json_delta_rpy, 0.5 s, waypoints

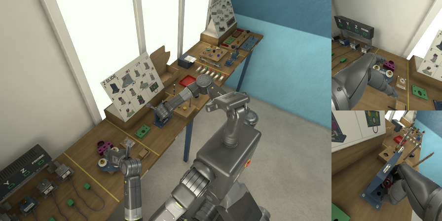R 518 -109 41, 18 5 -98, 30 -96 1, 17, tips 17 25 106, 17 70 108, 7 44 65, -10 42 58, -21 41 53. L 441 303 214, 49 -59 -64, -77 -64 0, 96, tips 15 12 123, 21 -106 124, 4 -106 125, -13 -107 122, -28 -104 102. Base. Camera -135 552 1145, 46 -48 -74, -74 -67 -2

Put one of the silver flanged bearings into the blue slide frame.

{"right": {"position": {"x": 0.1, "y": 0.5, "z": -7.7}, "grip": 0.02, "thumb": {"thumb_x": 0.0, "thumb_y": 3.1, "thumb_z": -1.1}, "index": {"index_x": 0.4, "index_y": -3.5, "index_z": -0.8}, "middle": {"middle_x": 0.0, "middle_y": -0.7, "middle_z": 1.2}, "ring": {"ring_x": 0.0, "ring_y": -0.5, "ring_z": 1.2}, "little": {"little_x": -0.1, "little_y": -0.4, "little_z": 1.3}}, "left": {"position": {"x": -0.1, "y": -0.2, "z": 0.1}}, "base": {"forward": -0.1, "left": 0.0, "turn_left": 0.0}}
